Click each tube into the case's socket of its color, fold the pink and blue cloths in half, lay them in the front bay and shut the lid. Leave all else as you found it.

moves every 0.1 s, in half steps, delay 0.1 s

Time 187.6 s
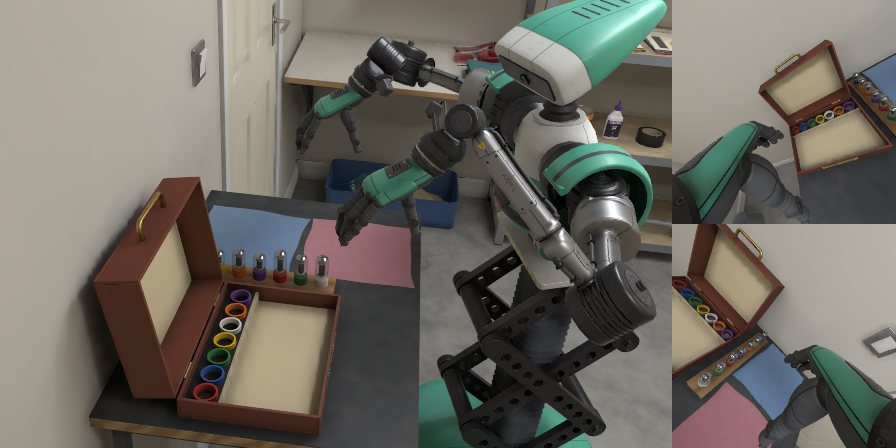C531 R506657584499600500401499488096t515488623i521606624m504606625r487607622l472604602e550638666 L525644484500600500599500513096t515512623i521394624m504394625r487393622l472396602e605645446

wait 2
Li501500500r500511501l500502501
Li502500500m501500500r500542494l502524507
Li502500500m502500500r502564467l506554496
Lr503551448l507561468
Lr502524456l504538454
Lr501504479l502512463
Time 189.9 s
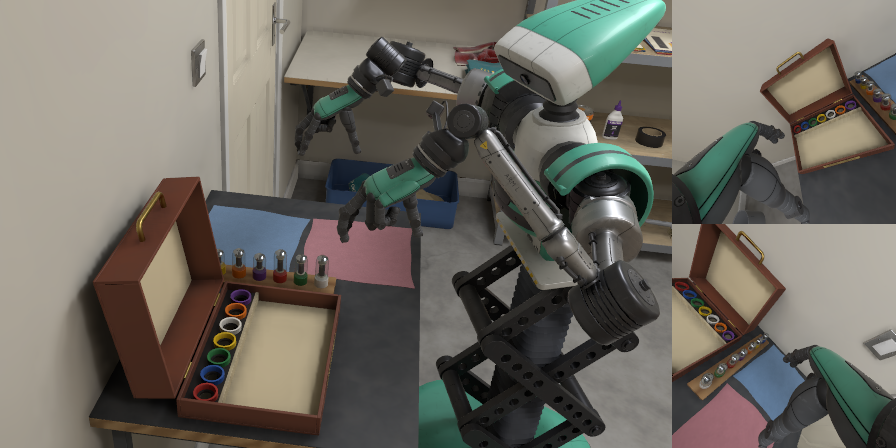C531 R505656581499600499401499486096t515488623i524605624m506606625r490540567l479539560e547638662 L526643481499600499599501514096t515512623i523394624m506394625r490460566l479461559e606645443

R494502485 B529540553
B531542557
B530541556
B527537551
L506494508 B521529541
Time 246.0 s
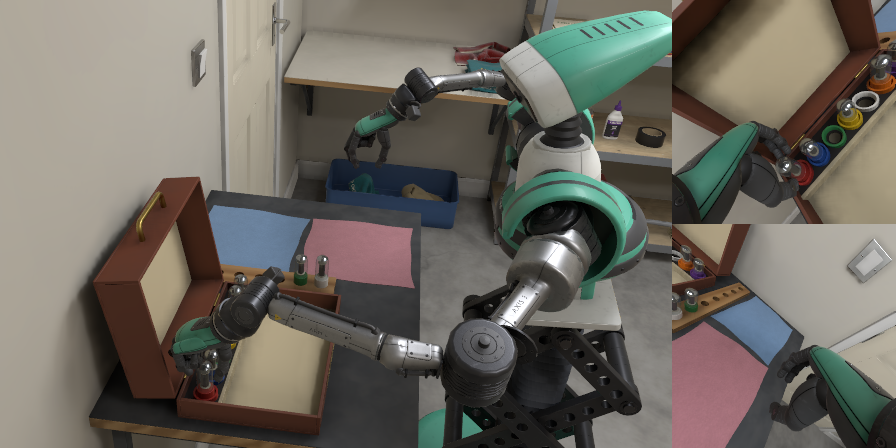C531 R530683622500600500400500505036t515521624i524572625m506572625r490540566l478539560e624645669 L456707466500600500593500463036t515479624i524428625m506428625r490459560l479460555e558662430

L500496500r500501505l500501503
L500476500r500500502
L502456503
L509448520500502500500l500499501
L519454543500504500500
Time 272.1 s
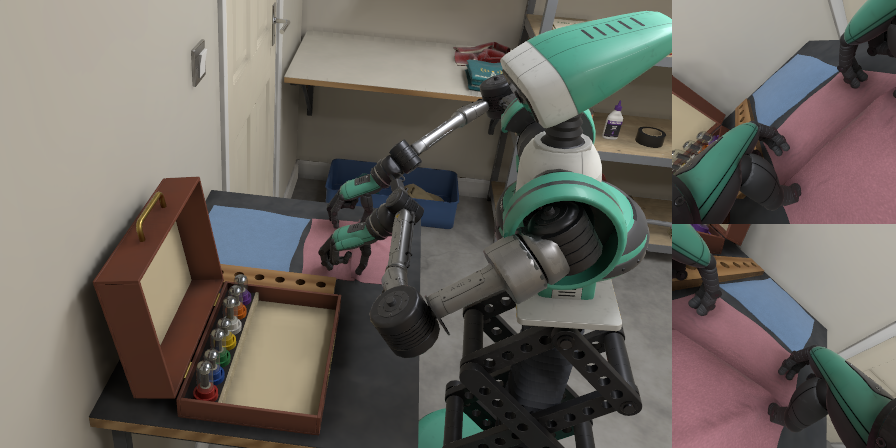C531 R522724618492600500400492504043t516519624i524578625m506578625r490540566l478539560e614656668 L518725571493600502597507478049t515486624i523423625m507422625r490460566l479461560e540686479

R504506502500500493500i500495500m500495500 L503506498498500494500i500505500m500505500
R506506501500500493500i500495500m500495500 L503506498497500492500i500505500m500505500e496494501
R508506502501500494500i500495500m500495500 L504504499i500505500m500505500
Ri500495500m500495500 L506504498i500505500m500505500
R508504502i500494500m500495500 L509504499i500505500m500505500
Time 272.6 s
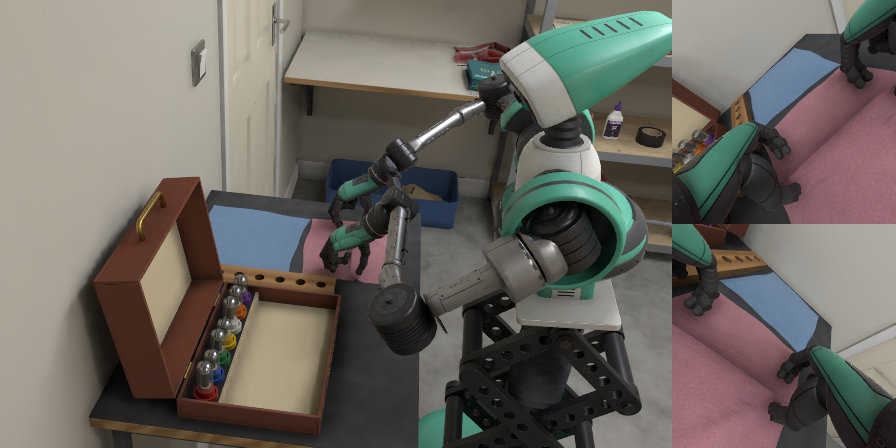C531 R522724618498600500400498504036t516520624i524571626m506570625r490540566l478539560e613656668 L518725571499600501598502478042t515486624i524429626m507428625r490460566l479461560e539685480

R511506502m500495500 L509504499i500506500m500506500
R510506500i500493499m500495500 L511504498i500506500m500501500
R510506500i500492499m500495500 Li500506500
R512504499i500492499m500495500 L509504499i500506500
R512504499i500494500m500495500 L509504499i500506499
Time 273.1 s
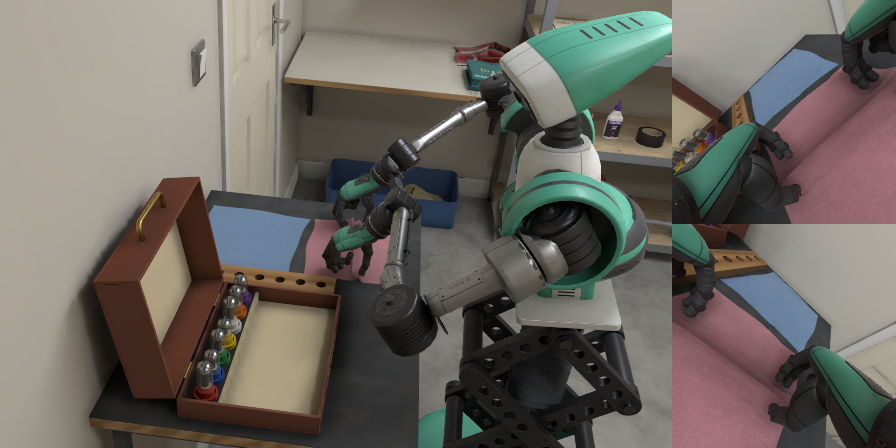C531 R524724618498600500400498504029t516519624i524564625m506562625r490540566l478539560e614656668 L519725571498600501598502478039t515487624i524437626m507428626r490460566l479461560e539686480

R510504500i500495500m500495500 L511504498t500496500i500503499
R508504502i499495500m500495500 L511504498t501487499i499507498m499506498r500500499l500500499
R510504500i499498499m500495500 L509502499t501480497i498509497m499510497r500500497l500500497
R510504500m500495500 L506502498t501477496i498510497m499513496l501500497
R510504500m500495500 L504500499t501481495i499509497m500510497r500500497
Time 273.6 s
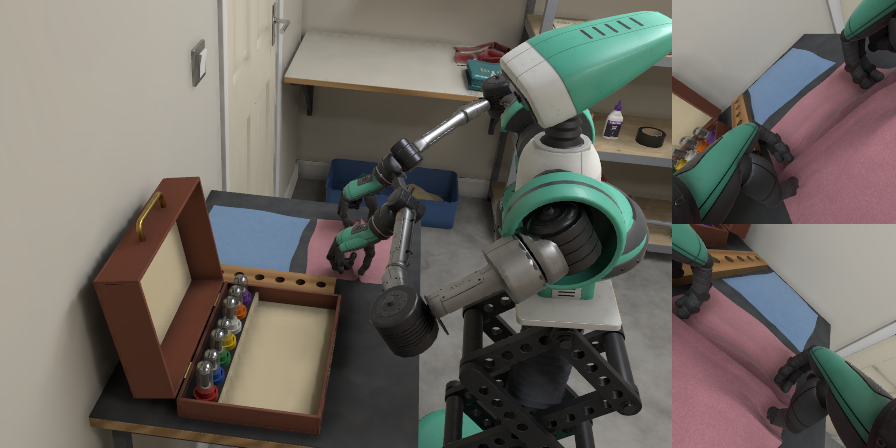C531 R525724618498600500400498504028t515515624i524562626m506555625r490540566l478539560e616655669 L521726570498600501598502478017t516473623i523446624m506436624r490460564l479461558e539686479

R507502500m500495500 L506498498t501488497i499507498m500507498r500500497l501499497
R507502500m500495500 L506498498t499508503i502496503m500497503r500500503l500500503
R509502499t500505500m500498499 L506500498t499511504i501493503m500498504
R507504500t501515498i499496499m500495497r500500499l501501499 Lm500499503
Rt501523496i499492498m499492495r500500497l501500497 Lm500503501
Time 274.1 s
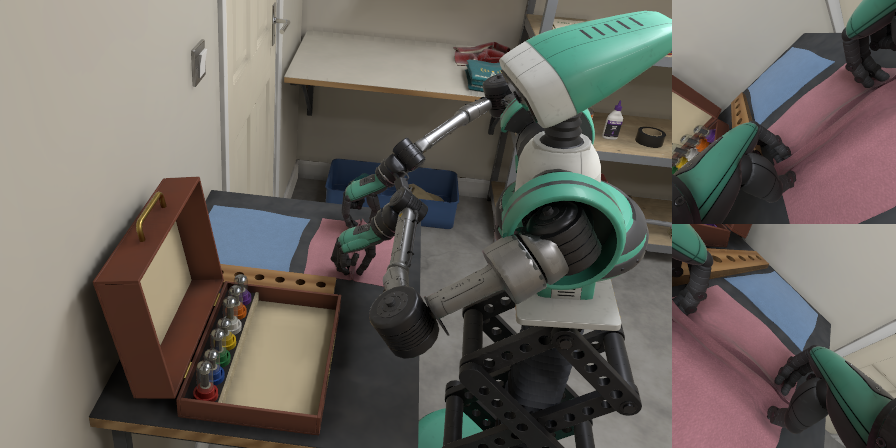C531 R527724618498600501400498504023t515517625i524560625m506550626r490540566l478539560e617655669 L523726570499600501598501478013t515471624i523446625m506440625r490460565l479461559e540686479

R501502502t502526494i499490497m499490495 Lm500505500
Rt501519495i499491497m499492496r500500497l501500497 Lm500505500
Rt501513496i499493498m499493497r500500497l501501497 Lm500506500
Rt500513496m499492497 Lm500506500
Rt500514496i499494499r500500497l500500498 Lm500506500
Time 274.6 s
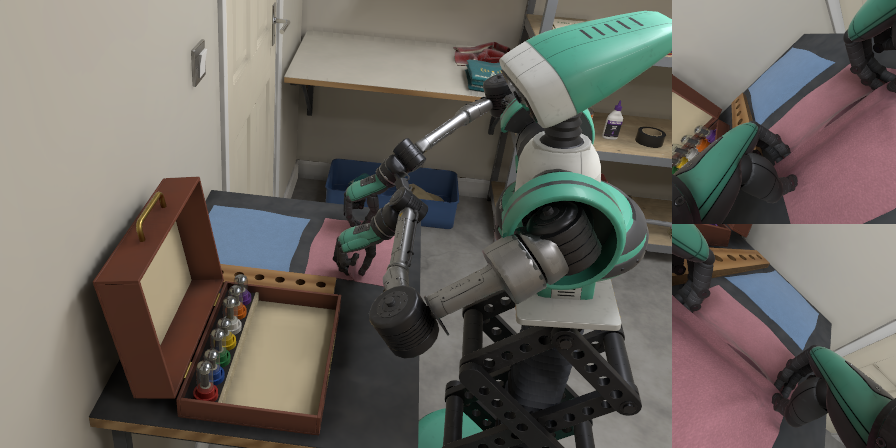C531 R527725618498600500400498504000t517533622i523551623m506545623r490540561l479540555e617655669 L522725570498600501598502478015t515474625i523443626m506445626r490460566l479461560e540686479

Rt500515495i499493498r500501497l500500498 Lm500507499
Rl500500498 L503502501t501489498i500505499m500505497r500500499l500500499
Rt500516495i498493497r500501498l500501498 L503500501t501481495i499509497m499507495r500500497l500500498
Rr500501498 Lt500495500i500504500m500503500r499500500l500500501
Rl500501499 Lt499499502i500503501r500500501l500500501
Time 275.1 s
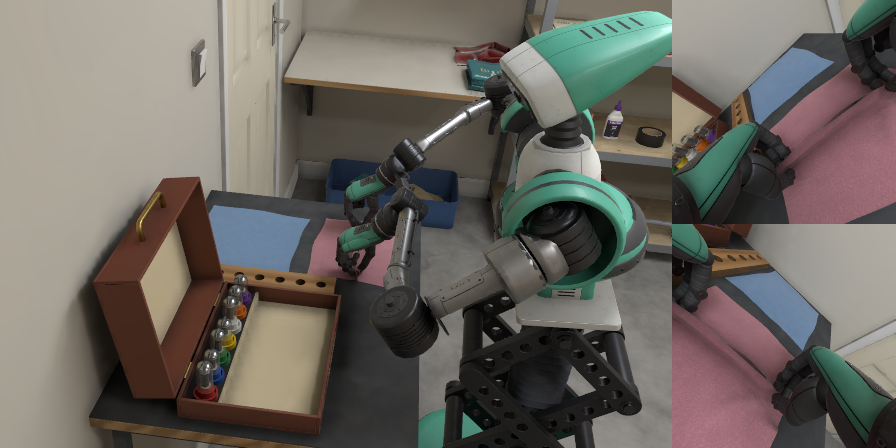C531 R527724618498600500400498504000t517533623i523550624m505544624r490541558l479540552e617655669 L523725570499600500598501478000t516464623i523448624m506452624r490460564l479461558e540686479

Ri499492497r500501499l500501499 Lt499504501m501497501
Rr499501499 Li500505499
Lt500492498m500504498
Rr499501499 Lt501484496i498506498m499509497r500499498l500499498
R501488502 L500488500t502478493i497508497m498512495r500500497l501500497
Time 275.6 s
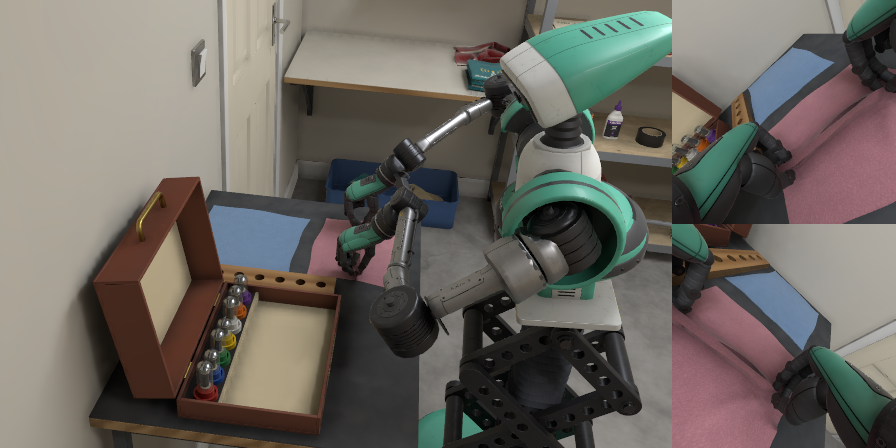C531 R527724618498600500400498504000t517533623i524549624m505544624r490542556l478541551e617655669 L523725570499600501598501478000t515465624i524451625m507452625r490460566l479461560e540686479

R501472502499500498500 L499470498t502478492i497508496l501500497
R500460500r500501500 L499458498499500498500i498509496r500500497l501499497
R500454500 L499454498r500500497l501500498
R498452501502500499500 L500454500l500500498
R500452500501500497500 L500454500r500500497l500500498
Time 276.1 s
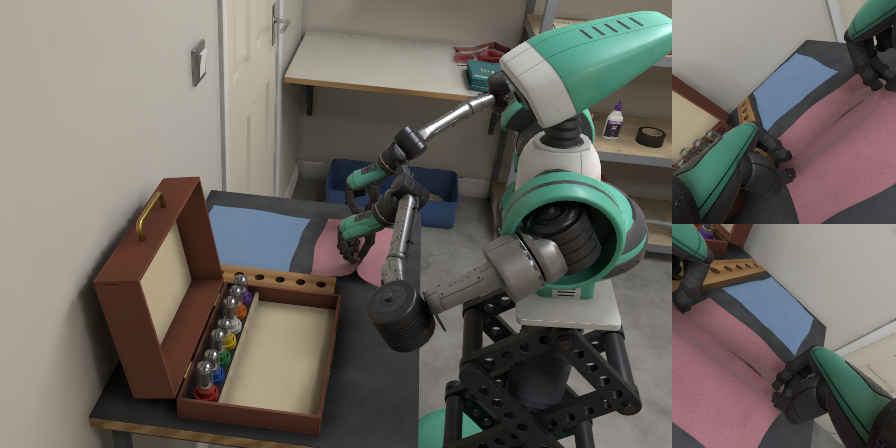C531 R527716618499600500400499504000t518535623i524549624m505543623r490543556l478541551e618653669 L523716570499600500598501478000t516464624i524452625m508452626r491460561l479460555e538684480

R498454501 L500456500l500500498e487480506
R499460503 L502460499499500498500r500499497l500499498
R501474502i497492497 L500472500l500499498
Lr499499498
Rt499515495 Lr499499499l500499499
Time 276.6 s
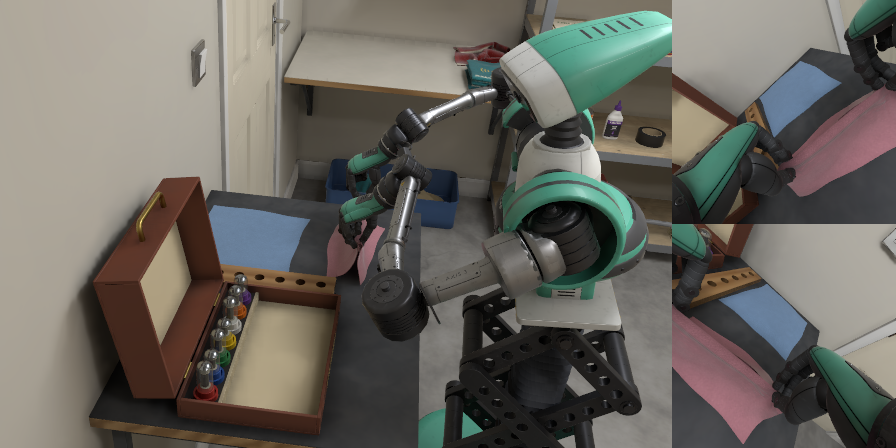C531 R527706618500600500400500504000t518535623i524549625m505543623r490543556l478541551e619650669 L523707570500600500598500478000t516464624i524452625m508452626r491459557l479459552e536680482

Ll500499499
Lr500498499
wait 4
R492476498 L493478497
R483450497 L485454496
R475432495e473486499 L477434494
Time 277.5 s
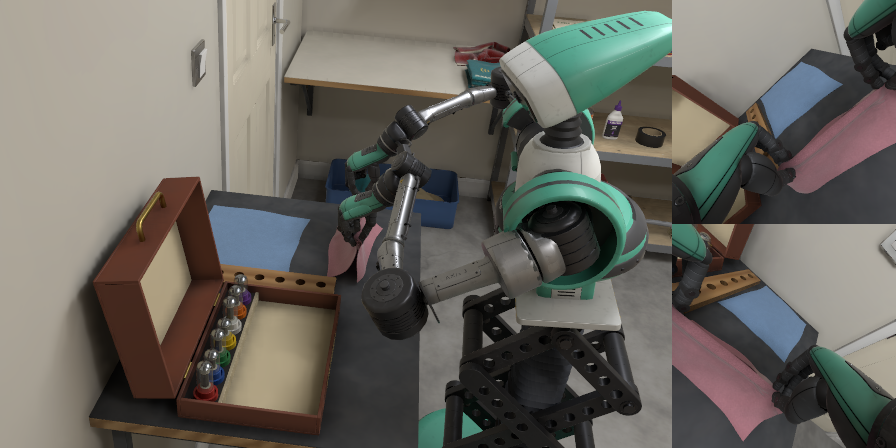C531 R526703618500600500400500504000t518535623i523550625m505543623r490543556l478541551e619650669 L522704570500600500598500478000t516464624i524452625m508452626r490457556l478458551e535679483

R471424489 L469426487
R461428468 L461428468
R455440448 L455440448500502500500e490454449
R451456427500502500500 L449458428e495450421
R447470415 L445472416e508468412
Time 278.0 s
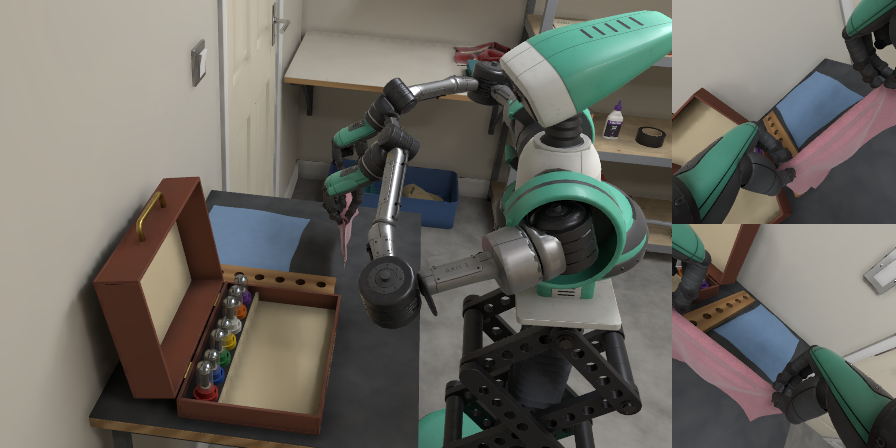C531 R516685610500600500400500504000t518535623i523550625m505543623r490543556l478541551e605648668 L512686561500600500597500477000t516464624i524452625m508452626r490457556l478458551e532671478

R447484408 L445482409e520486412
R447488408 L445486409
R448492409500502500500 L445492409500502500500
R448494409 L445494409
R447496408 L444496407
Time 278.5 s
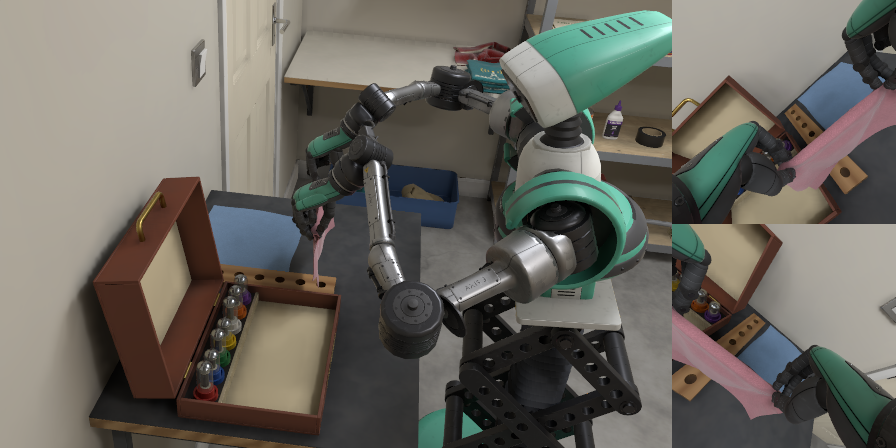C531 R502681585501600500400501505000t518535623i523550625m505543623r490543556l478541551e578648655 L497682537500600500597500476000t516464624i524452625m508452626r490457556l478458551e537665455

R447500408 L443498408
R447500408499502503500 L444500410
R447500408 L444500410500502500500
R447500408 L445500409
R450500408 L447500408
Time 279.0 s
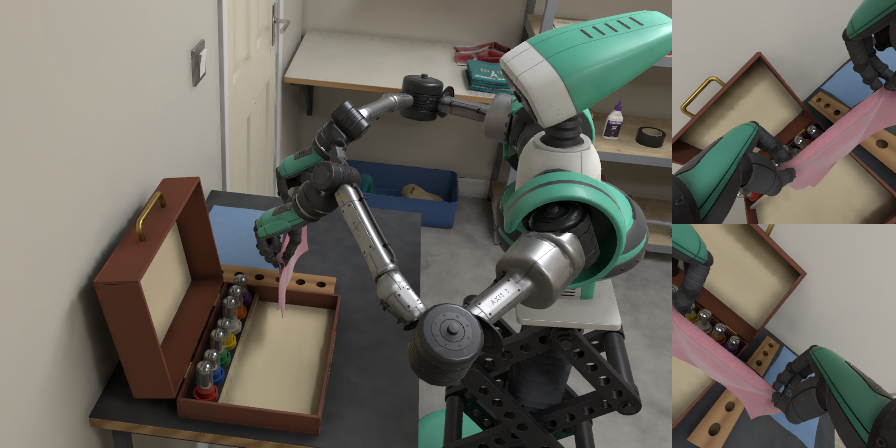C531 R488681560500600500400500506000t518535623i523550625m505543623r490543556l478541551e558646633 L482682512501600500597499475000t516464624i524452625m508452626r490457556l478458551e548663439

R453502409 L451502407501500502500
R455502409 L455502409
R460504409 L460502409
R462508412 L462508412
R464524425e494490412 L464522425
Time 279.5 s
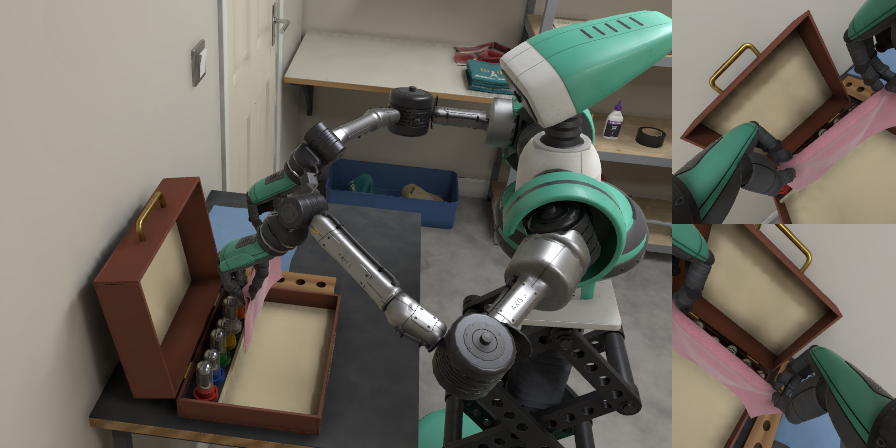C531 R476682535501600501400500506000t518535623i523550625m505543623r490543556l478541551e549644607 L470683487500600500597500475000t516464624i524452625m508452626r490457556l478458551e556660431

R468540442 L468540442
R478550464 L480550463
R494554480 L495554479
R514548493 L516546492
R531540496 L531538496
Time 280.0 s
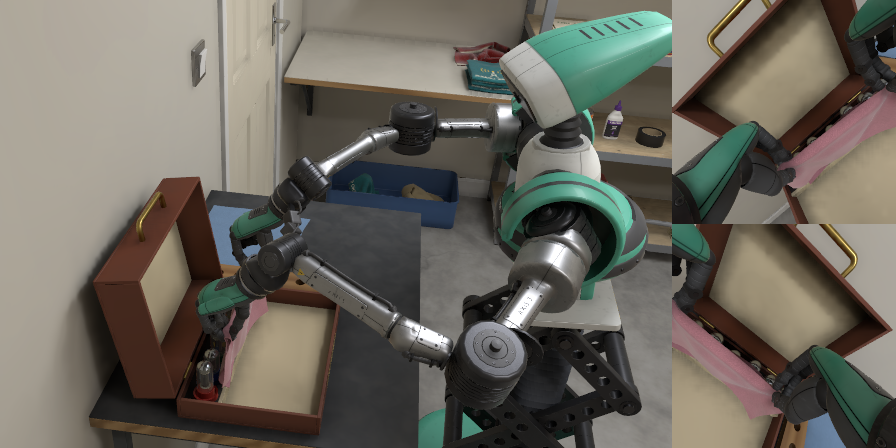C531 R470693523500600500400500506000t518535623i523550625m505543623r490543556l478541551e548646589 L465695475501600500597500475000t516464624i524452625m508452626r490457556l478458551e560661428

R538534499 L538534496
R539534497 L541534496
R541534496e501526519 L543534495
R544532494e502528518 L544534494
R547532495 L547532495
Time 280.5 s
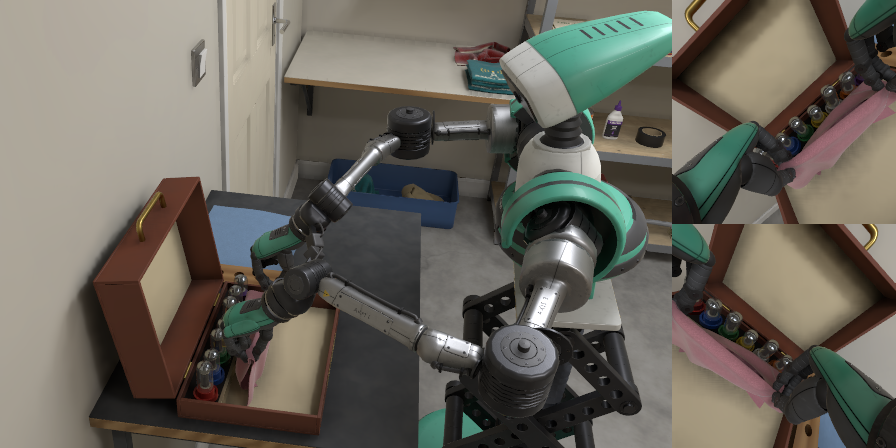C531 R481703522499600500400499506000t518535623i523550625m505543623r490543556l478541551e548651595 L475704474500600500597500475000t516464624i524452625m508452626r490457556l478458551e569657422

R547532495 L547532495
R547532495 L547532495
R544534494 L544534494
R543536495 L543536495
R540536495 L540538495
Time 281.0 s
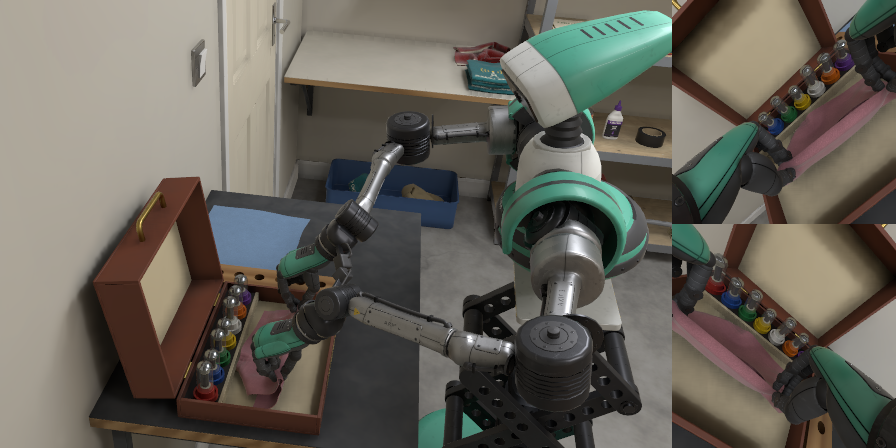C531 R493712521499600500400499506000t518535623i523550625m505543623r490543556l478541551e549656599 L488714472500600500597500475000t516464624i524452625m508452626r490457556l478458551e578649418

R535536495e505532504 L535538495
R531534496e507534503 L531534496
R519522499 L519520499
hold
hold
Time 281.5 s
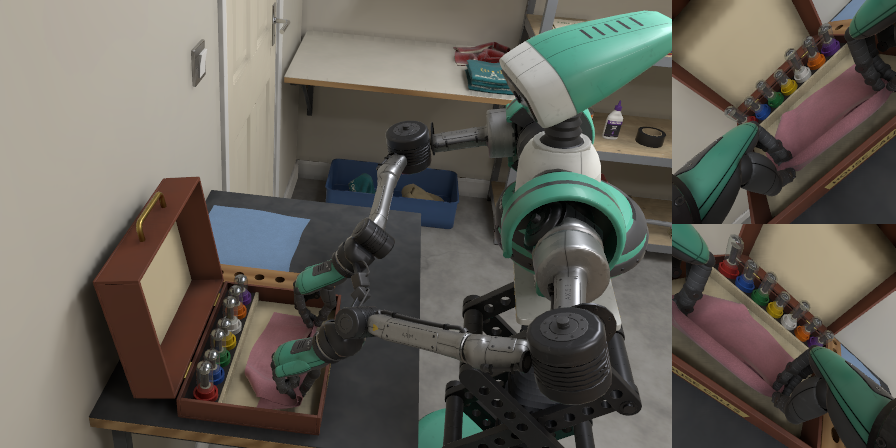C531 R501720520500600500400500506000t518535623i523550625m505543623r490543556l478541551e550662600 L495721472500600500597500475000t516464624i524452625m508452626r490457556l478458551e582644417

L500500500
R499496498 L497498499
R488482501 L487482502
R473464504 L475464502
R465452505 L466452504
R462448504 L463446506
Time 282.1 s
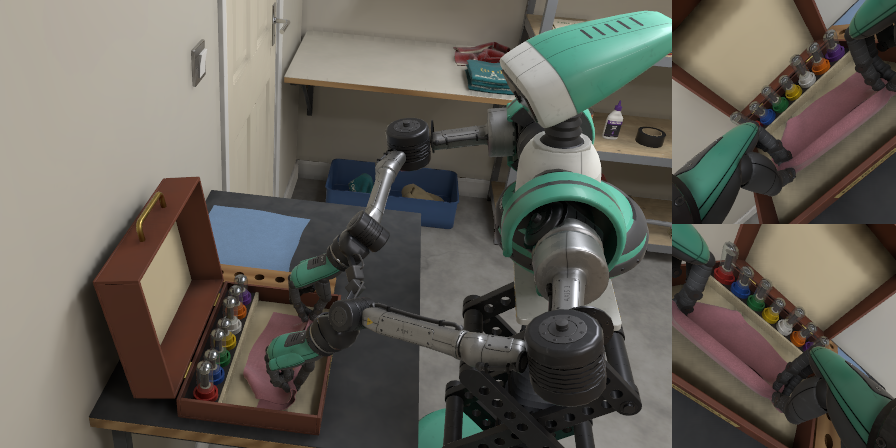C531 R497715520500600500400500506000t518535623i523550625m505543623r490543556l478541551e550661600 L491717472500600500597500475000t516464624i524452625m508452626r490457556l478458551e581645417

R461446507 L461444507
R460440505 L460442505
R458438506 L457436505
R458436506 L457434505
R457434505 L458434506e462520519
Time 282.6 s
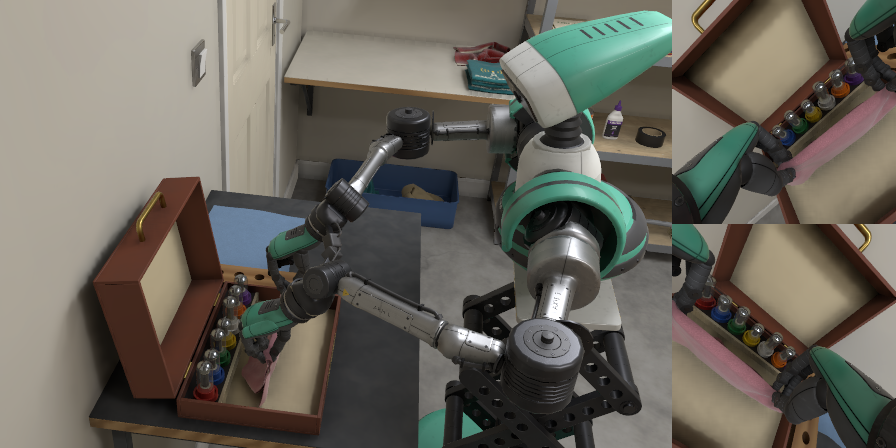C531 R486700522500600500400500506000t518535623i523550625m505543623r490543556l478541551e548653598 L480701473500600500597500475000t516464624i524452625m508452626r490457556l478458551e575652419

R457434505e498454479 L458434506
R463442506e498456479 L463440506
R472454505 L472454505
R484474501 L484474501
R496492501 L496490501
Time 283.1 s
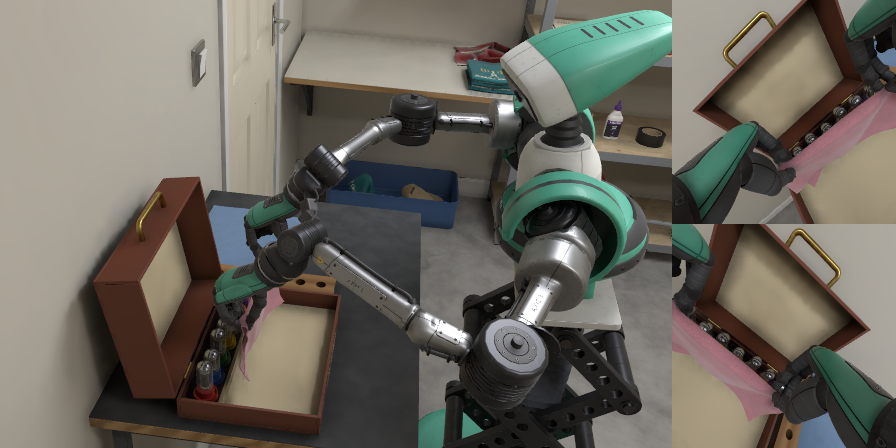C531 R476685523500600500400500506000t518535623i523549625m505543623r490543556l478541551e548643593 L471686474500600500597500475000t516464624i524452625m508452626r490457556l478458551e565656424

R500498500 L500498500
hold
hold
hold
hold
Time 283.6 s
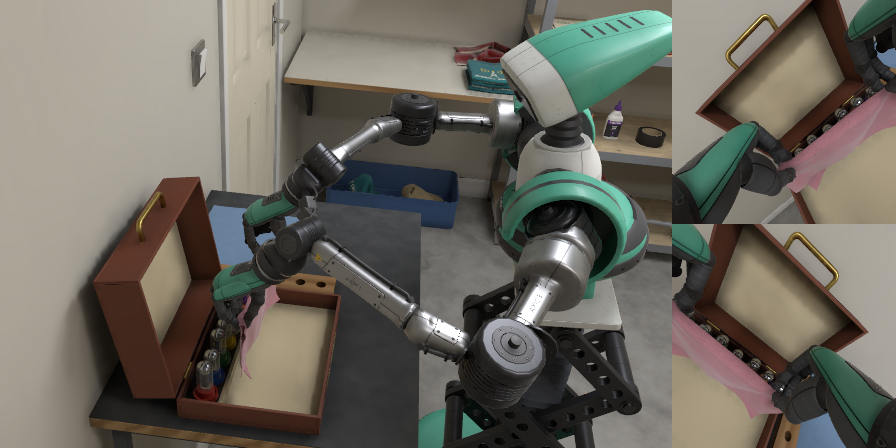C531 R476684522500600500400500506000t518535623i523549625m505543623r490543556l478541551e548643593 L470686474500600500597500475000t516464624i524452625m508452626r490457556l478458551e564657425

hold
hold
hold
hold
hold
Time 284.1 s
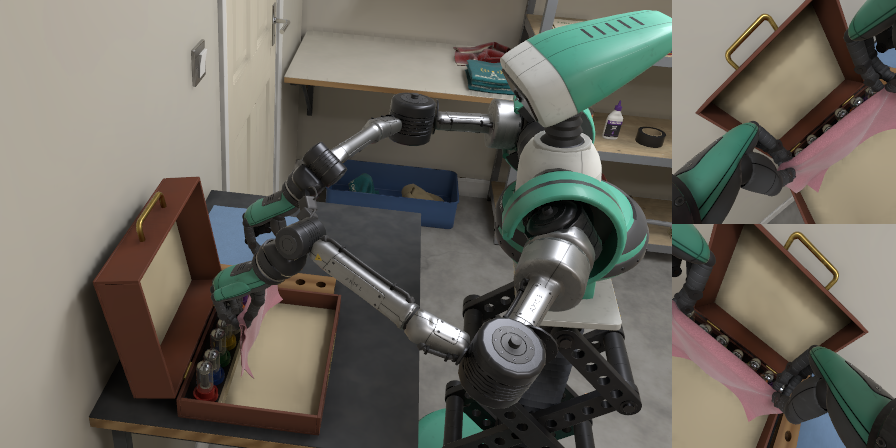C531 R476684522500600500400500506000t518535623i523550625m505543623r490543556l478541551e548643593 L470686474500600500597500475000t516464624i524452625m508452626r490457556l478458551e564657425

hold
hold
hold
hold
hold
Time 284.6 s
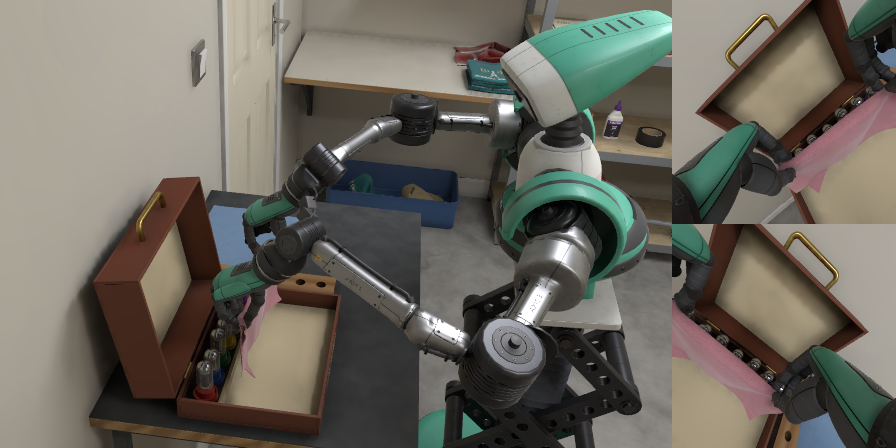C531 R476684522500600500400500506000t518535623i523549625m505543623r490543556l478541551e548643593 L470686474500600500597500475000t516464624i524452625m508452626r490457556l478458551e564657425

hold
hold
hold
hold
hold
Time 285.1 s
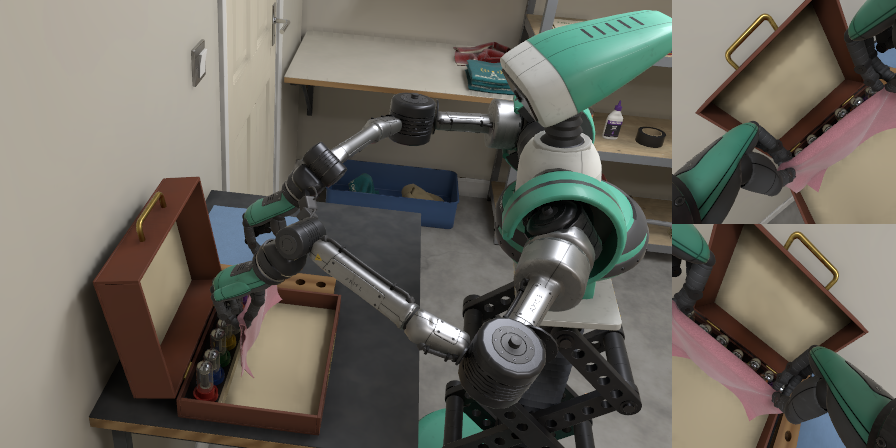C531 R476684522500600500400500506000t518535623i523549625m505543623r490543556l478541551e548643593 L470686474500600500597500475000t516464624i524452625m508452626r490457556l478458551e564657425

hold
hold
hold
hold
hold
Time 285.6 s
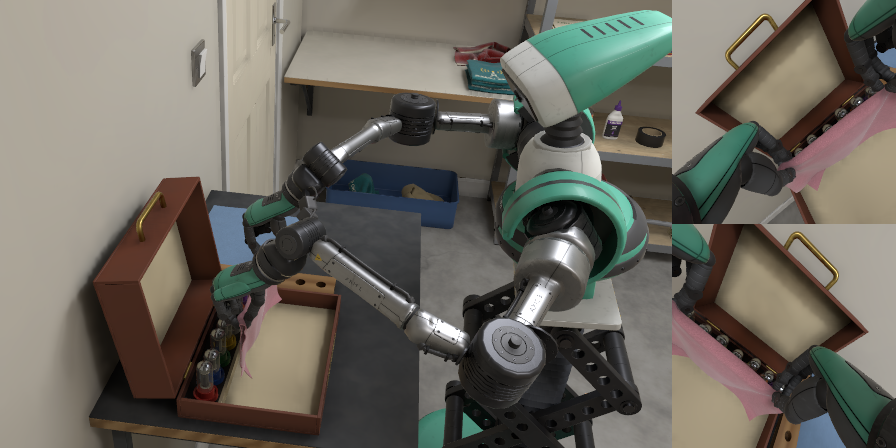C531 R476684522500600500400500506000t518535623i523549625m505543623r490543556l478541551e548643593 L470686474500600500597500475000t516464624i524452625m508452626r490457556l478458551e564657425

hold
hold
hold
R523498499 L522498497
R547496495 L547498495
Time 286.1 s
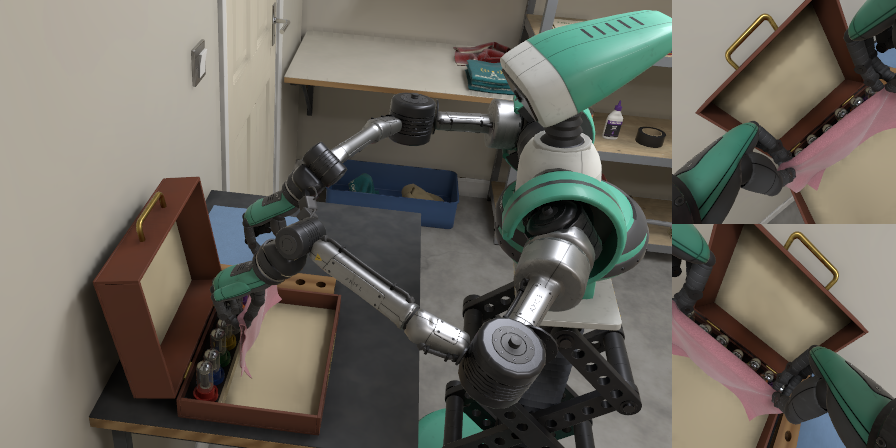C531 R477684522500600500400500506000t518535623i523550625m505543623r490543556l478541551e548643593 L471686474500600500597500475000t516464624i524452625m508452626r490457556l478458551e564657425

R569494492 L569496492
R581494491 L583494490
R587494489 L589494488
R587496489 L589498488
R585504490 L584508489e584426492
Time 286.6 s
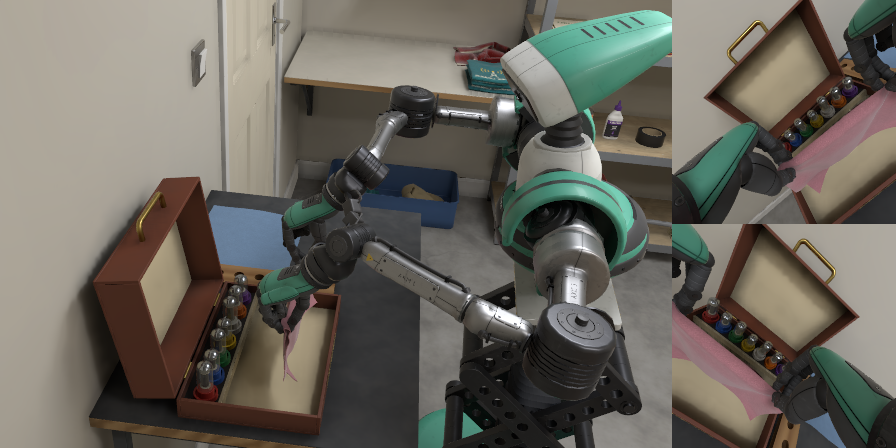C531 R497684520499600500400499506000t518535623i523550625m505543623r490543556l478541551e548641600 L491685472499600500597500475000t516464624i524452625m508452626r490457556l478458551e581643417

R576518492 L576518492e577440499
R553534493 L553532493
R528546495 L527546496
R500550500e499528498 L498550501
R479548502 L479546502
